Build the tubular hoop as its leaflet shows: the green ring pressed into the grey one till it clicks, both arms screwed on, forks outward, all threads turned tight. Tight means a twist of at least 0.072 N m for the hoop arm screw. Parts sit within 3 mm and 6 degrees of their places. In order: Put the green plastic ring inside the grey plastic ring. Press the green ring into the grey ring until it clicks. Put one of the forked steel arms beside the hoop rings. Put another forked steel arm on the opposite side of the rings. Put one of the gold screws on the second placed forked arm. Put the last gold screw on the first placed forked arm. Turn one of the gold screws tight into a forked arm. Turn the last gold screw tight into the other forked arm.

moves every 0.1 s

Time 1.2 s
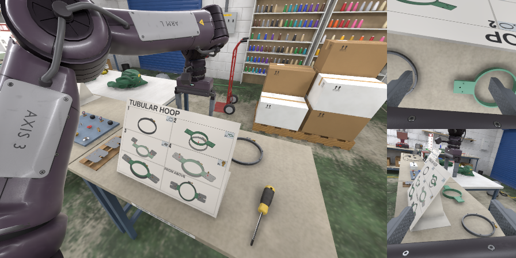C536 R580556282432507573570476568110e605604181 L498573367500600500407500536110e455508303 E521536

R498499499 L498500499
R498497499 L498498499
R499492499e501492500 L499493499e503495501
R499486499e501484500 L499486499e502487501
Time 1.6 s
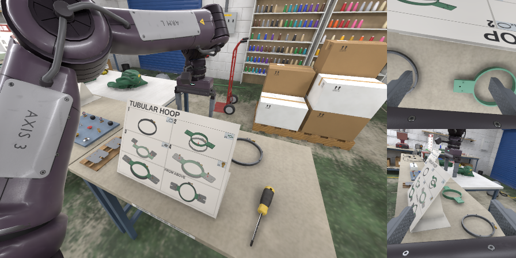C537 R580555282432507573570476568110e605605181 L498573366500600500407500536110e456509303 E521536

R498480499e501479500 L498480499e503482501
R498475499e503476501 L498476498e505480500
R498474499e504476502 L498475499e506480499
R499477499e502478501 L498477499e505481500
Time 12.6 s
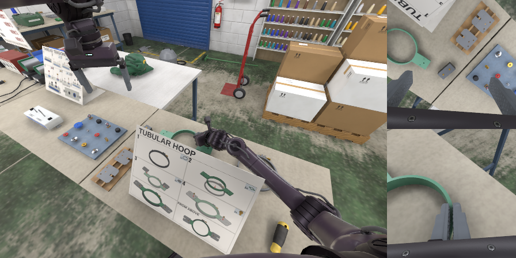C547 R502654380461561569587500549004e579617271 L431568351500600500401500488110e424503275 E493547

R503483497
R509478493500501500500e505500497
R518478487500502500500e510500491
R528481481500503500500
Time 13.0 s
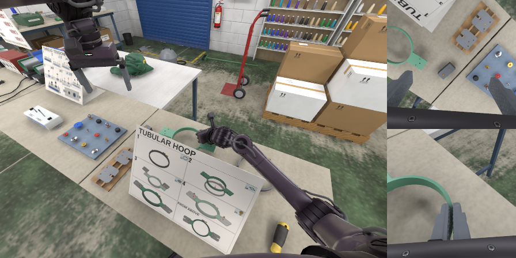C547 R507645377462561570588500548004e583616268 L431568351500600500401500488110e424503274 E493547

R535484477500503501500
R538488474500502501500
R540491473499502500500e529490473
R541493474499503500500e529487472
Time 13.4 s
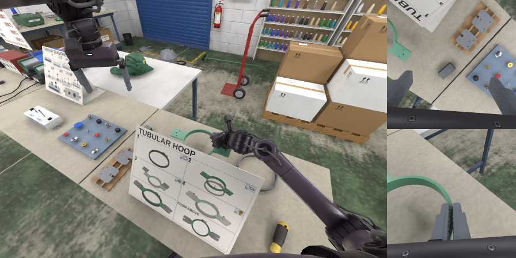C547 R523640366465561571589500545004e597613257 L431568351500600500401500488110e423503275 E493547

R541495474500503500500e530483471
R541497473500502500500e530479469
R541497473500503500500
R541498473500503500500
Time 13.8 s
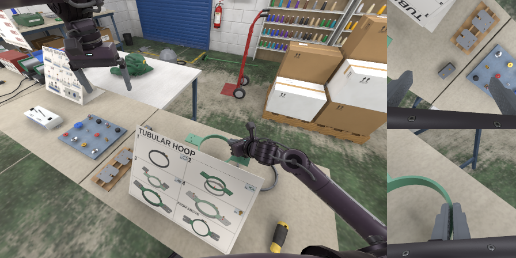C547 R541638355468561572591500541004e611603243 L431568351500600500401500488110e424503275 E493547

R541499473500503500500e522469466
R540499473e515474464
R540500474500502500500e507481461
R541502475500503500500
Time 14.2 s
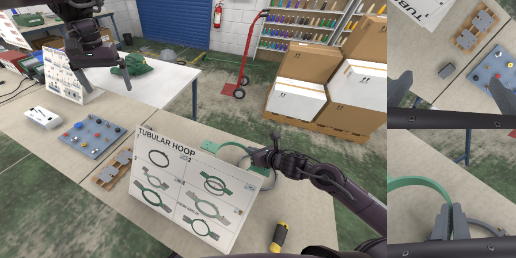C547 R559638343470561573592500538004e618590226 L431568351500600500401500488110e424503275 E493547

R540503476500503500500
R535505479500503500500
R529507484500503500500e488505475
R521508490500503500500e485513482
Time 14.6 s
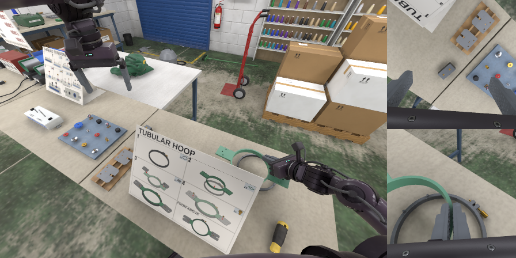C547 R575641335473561574594500534004e614589210 L431568351500600500401500488110e424503276 E493547

R513508494500503500500e489511491
R506504497
hold
R500499499
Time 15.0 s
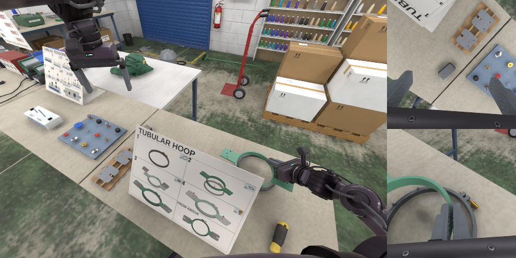C547 R579643334475561575595500532004e611591207 L431568351500600500401500488110e424503276 E493547

hold
R500499499500500501500
R504500501
R509501503500501501500
R513505504500501502500
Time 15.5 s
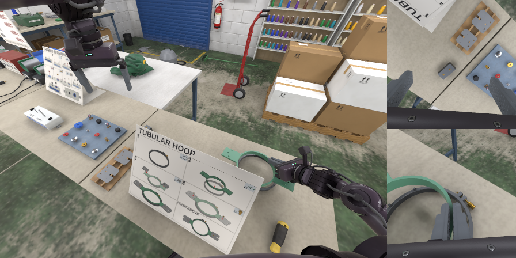C547 R581644335475561575595501531004e611592208 L431568351500600500401500488110e424503276 E493547

R513508504
R509510502500500501500
R505511501
R501509499
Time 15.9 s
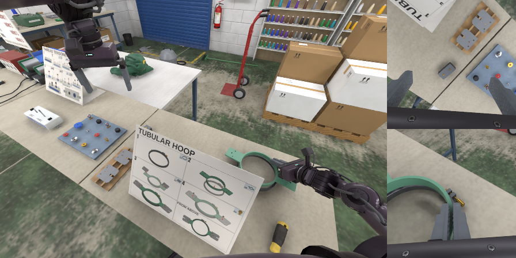C547 R586649336474561575595503531004e611592210 L431568351500600500401500488110e423503275 E493547

R499506499
R499505499
R499504498
R500503498500502501500
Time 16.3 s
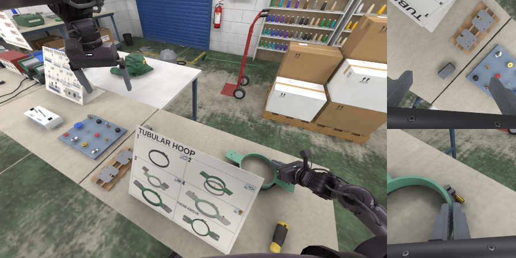C547 R586652336474561575595503531004e611593210 L431568351500600500401500488110e424503275 E493547

R500502497
R499500499500499500500
R498500501500496500500
R499500499500499500500
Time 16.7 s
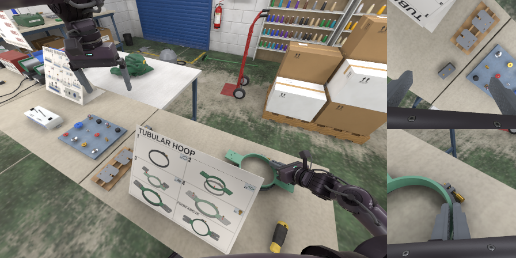C547 R586652337473561575595503532004e611593211 L431568351500600500401500488110e424503276 E493547

R500501497500503500500
R499501498500501500500
R498502499500497501500
R499504499
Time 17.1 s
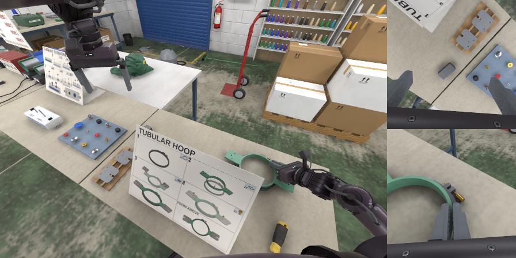C547 R586653337473561574595503532004e612593211 L431568351500600500401500488110e424503276 E493547

R500505499501501500500
R500505498
R500505498500501500500
hold
hold
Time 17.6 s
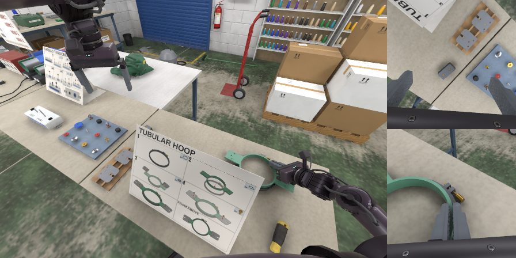C547 R586653337473560575595503532004e611594211 L431568352500600500401500488110e424504276 E493547

R500500498
R500496498
R500495498499502500500
R499496497500503500500
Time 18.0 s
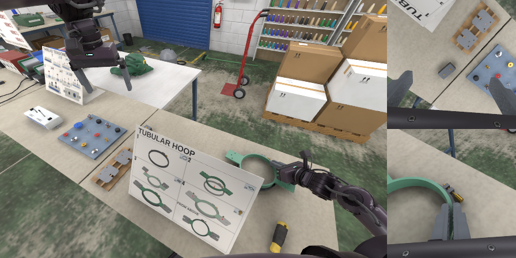C547 R586652336475561575596503529004e611593210 L431568351500600500401500488110e424503275 E493547

R499499496501503500500
R499500496500502500500
R499500500500499501500
R499501502500496501500
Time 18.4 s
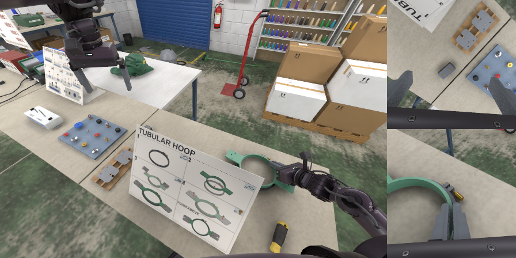C547 R586653336475561576596503529004e610594209 L431568351500600500401500488110e424503276 E493547

R500500500500499500500
R500500496500503500500
R499500497500501500500
R498501500500497500500
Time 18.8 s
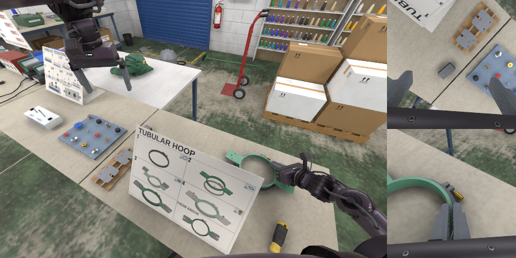C547 R586653336475560576596503529004e610594209 L431568351500600500401500488110e424503276 E493547

R498502500
R500504499499501500500
hold
R500503498
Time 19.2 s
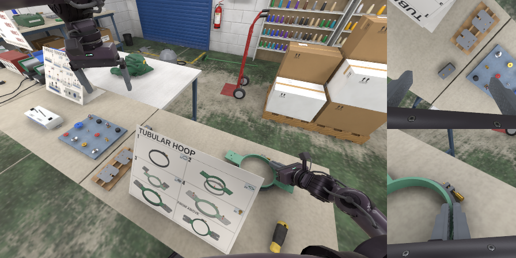C547 R586653336475560576596503529004e610594210 L431568351500600500401500488110e424503276 E493547

hold
hold
R500501498
R500500498498501500511
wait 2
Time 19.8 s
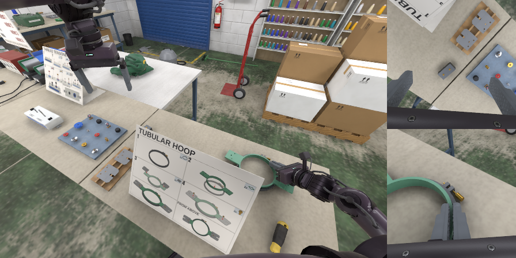C547 R586653336475560576596503529004e610594210 L431568351500600500401500488110e424503276 E493547

hold
hold
hold
hold
hold
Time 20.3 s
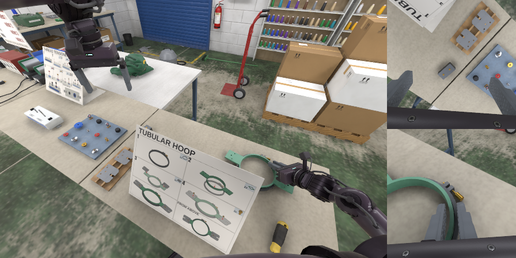C547 R586653336475560576596503529015e610594210 L431568351500600500401500488110e424503276 E493547

R499498499
R499493499
R498487499500500499540
R495485495501500499540
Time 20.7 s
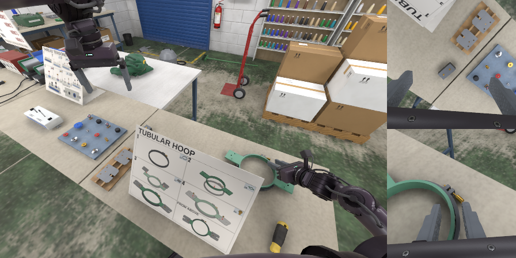C547 R586650336476561576596503529037e611593209 L431568351500600500401500488110e424503275 E493547

R492485491501500500540
R486488485500500500540
R482491480500500499540e486505482
R480496477500500499537e477511477
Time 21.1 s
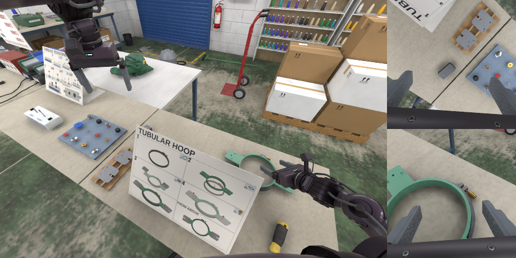C547 R579646329476561576596502528094e607592202 L431568351500600500401500488110e424503276 E493547

R479499476e478508478
R480503479e479507480
R484507482501500499500e475510483
R489509488e481508489
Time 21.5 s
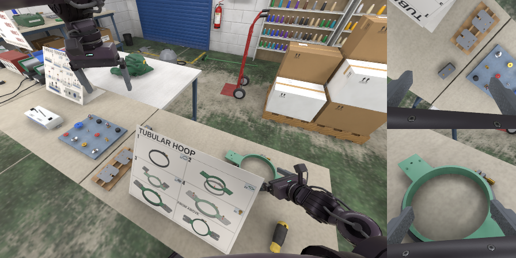C547 R572648320477561576596501528110e596596193 L431568351500600500401500488110e424503276 E493547

R493510493e491505496
R497509497e497503500
R499507499e499503502
R499506499e500503502
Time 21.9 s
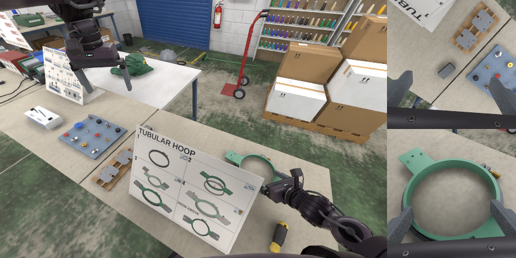C547 R571651320477560577596500528110e593598191 L431568352500600500401500488110e424503276 E493547

R499508498e500503502
R499511498e499504503
R499514498
hold
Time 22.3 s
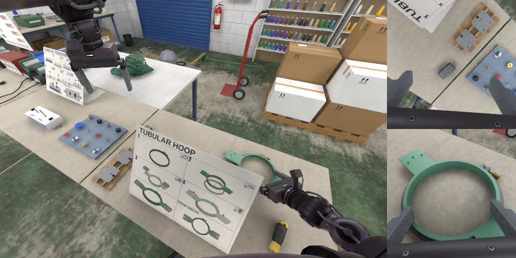C547 R571652321477558578596500528110e593598193 L431569352500600500401500488110e424504277 E493547

hold
hold
hold
hold
R500506498 L500501496498508500470e505495496
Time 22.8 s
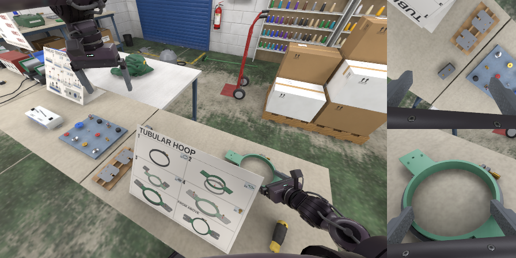C547 R571652321477558578596500528110e593598192 L431569352500600500401500488110e425504278 E493547

R500498499 L499503491496515500500
R502486501 L499505485495517500500
R506472505e511496507 L498507481495518500500
R513468509e507505513 L496510477495518501500
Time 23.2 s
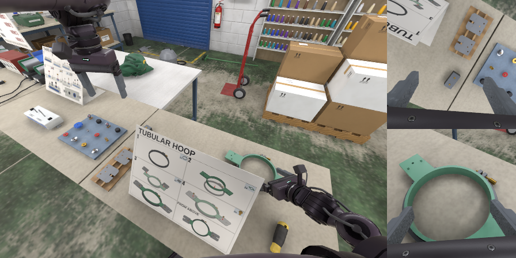C547 R572646321477560576596501528110e595596192 L430571346499600493401500513085e425501273 E493547

R519469515e511508520 L495513475495517501500
R520474517e518503523 L494516474496517501500
R518479516e519499521 L493519474496517501500
R514487512e514498516 L492521473495517502500
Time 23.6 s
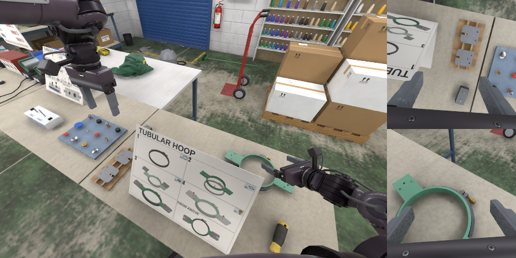C547 R581634328477561576596501528110e601598200 L428578335494599487408500539080e419499269 E493547

R509494507e508499511 L492522473495517503500
R504497503 L491523474496517503500
R501499500 L490524476496517502500
L489525478496517503500e486507500
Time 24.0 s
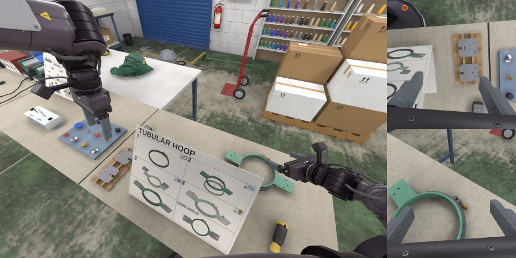C547 R584633331477561576596501528110e603598203 L425589324486597483422500562080e413499265 E493547

L489526480497518503500
L489527483497518503500
L489527485497517504500
L488528487497517504500
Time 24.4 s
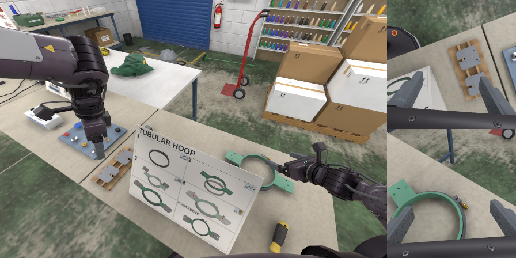C547 R584633331477561576596501528110e603598203 L420601317476596483442500581080e409501266 E493547

L487529489497517504500e494511509
L487530492498517504500e492515512
L486531495499517505500e493517513
L486531498499517505500e494518514
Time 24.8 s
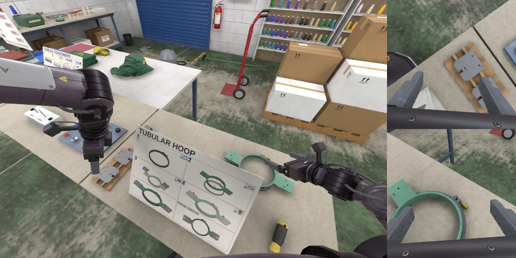C547 R584633331477561576596501528110e603598203 L414615314465593487466500594080e406507270 E493547

L486530501499518505500e495520514
L486530505499518505500e495521515
L487529507499517505500e496522515
L487528510500517504500e496522513
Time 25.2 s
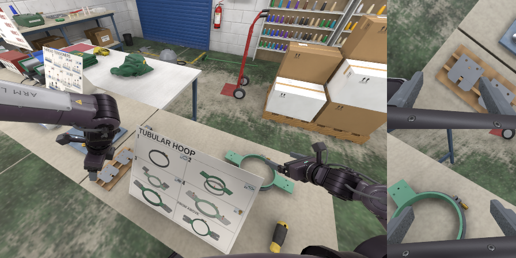C547 R584633331477561576596501528110e603598203 L408629316456590496492500600080e404517277 E493547

L488527512501518504500e496522511
L489524512501518505500e496521510
L491520511501517505500e496520508
L493517511502517505500e491519504
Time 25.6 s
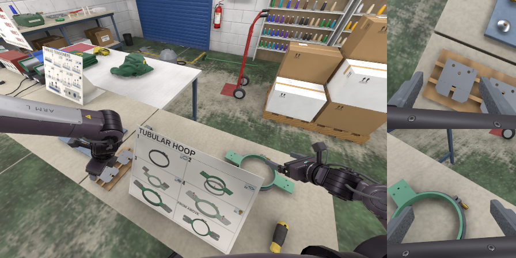C547 R584633331477561576596501528110e603598203 L404640322450586509519501598080e402526281 E493547

L495514509502518505500e487521501
L496511506502517504500e484521497
L498508504502516504500e483518494
L499504502502510503500e491511497
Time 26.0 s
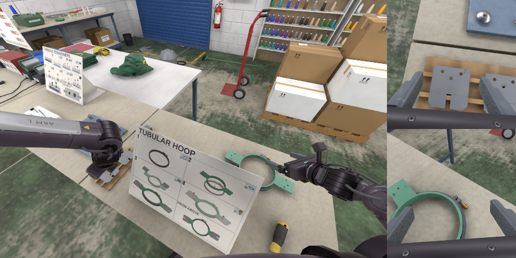C547 R584633331477561576596501528110e603598203 L402645325449582525544500590080e395534280 E493547

hold
hold
hold
hold
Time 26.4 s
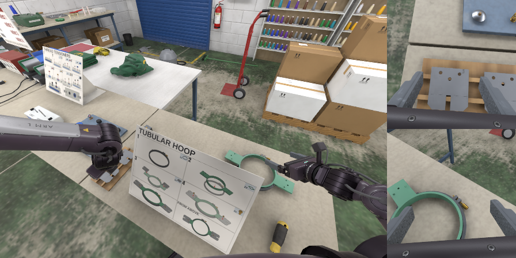C547 R584633331477561576596501528110e603598203 L402645326449582527547500588080e394535280 E493547

hold
R498499498 L498499498
hold
hold
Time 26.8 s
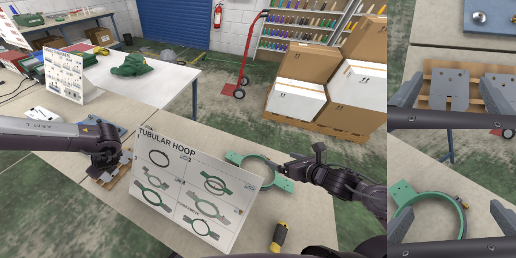C547 R584633330477561576596501528110e603598203 L402645325449582527547500588080e394535279 E493547

hold
L499505499
L498511499e496513501
L498515499e493519500
L498516499500500499500e494520500
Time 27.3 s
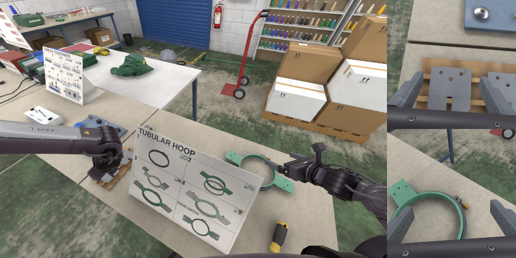C547 R584633330477561576596501528110e603598203 L402650325449582527547500588080e393540280 E493547

L499513499e495518500
L499509499e497512500
L500505499500500500500e499506500
R500500499
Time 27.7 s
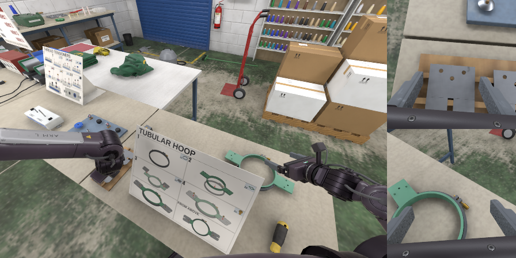C547 R584633330477561576596501528110e603598203 L401654325449582527547500588080e391545279 E493547

L500499499
L499499499500500500475
hold
hold
L500499499
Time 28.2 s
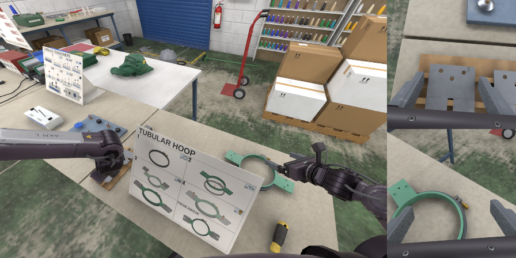C547 R584633331477561576596501528110e603598203 L401654325449582526547500588070e391545279 E493547

hold
hold
hold
hold
L499492499500502500500e493501494
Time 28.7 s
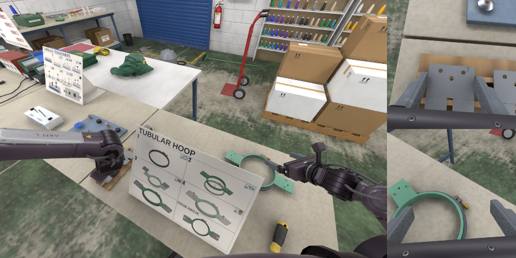C547 R584633330477561576596501528110e603598203 L401654325449582527547500588067e391545279 E493547

L497484500500505500500e485501486
L490480501500510500500e476498474
L483476503500515500500e468499461
L476474504501517499500e462505446
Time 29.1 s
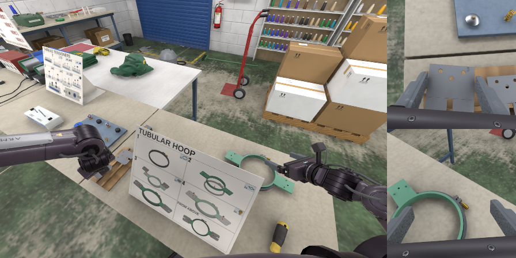C547 R584633330477561576596501528110e603598202 L396644327455582535562501578067e380545267 E493547

L471474504501517499500e464512438
L471477504500518500500e472517439
L475482504500518501500e482515448
L482490503500518500500e489509458
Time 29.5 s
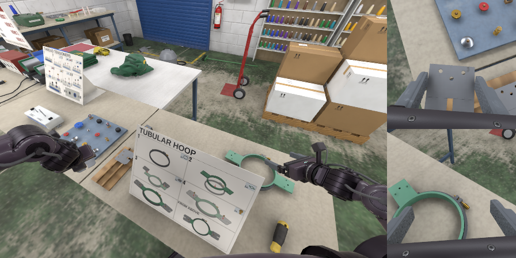C547 R584633331477561576596501528110e604598203 L385635329466582546581500559067e368551242 E493547

L489496503500516500500
L495499501501510500500
hold
hold
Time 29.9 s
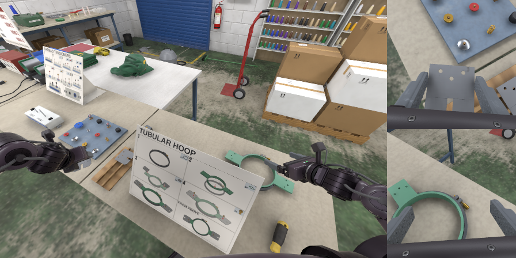C547 R584633331477561576596501528110e604598203 L382635330473582550587499549067e367553233 E493547

L500499499500500501500
hold
hold
B501502494
